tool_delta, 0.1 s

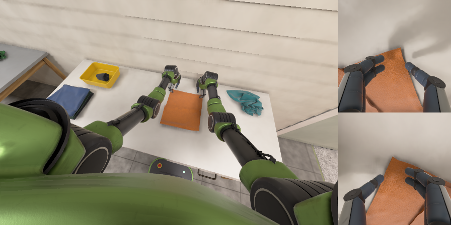R 259 771 601, 5 99 -9, 29 -10 -95, 45, tips 0 -32 146, 12 30 147, -12 30 146. L 42 771 656, -9 99 -7, 67 11 73, 44, tips 0 32 146, 12 -30 147, -12 -29 147. Base. Camera 1610, 0 88 48, 100 0 0

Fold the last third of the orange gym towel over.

R499496499498498500503t500499499i500501500m500502500 L500503499501499499503t500501500i500498500m500497500 B500500500
